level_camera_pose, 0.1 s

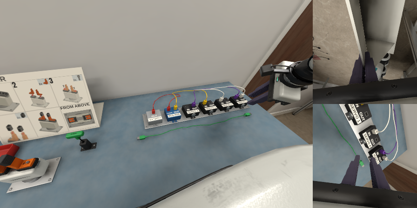R 426 316 339, 16 89 43, 36 -46 81, 28. L -561 524 -341, 53 85 -3, -37 27 89, 3. Base. Head -20 46. Camera 1333, 0 72 70, 100 0 0
R606579335516589543536454581028 L360631165553585497463527589003 B500500500 E500500

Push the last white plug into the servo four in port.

R608579333523589540522455587028 L360631165553585497463527589000 E501500
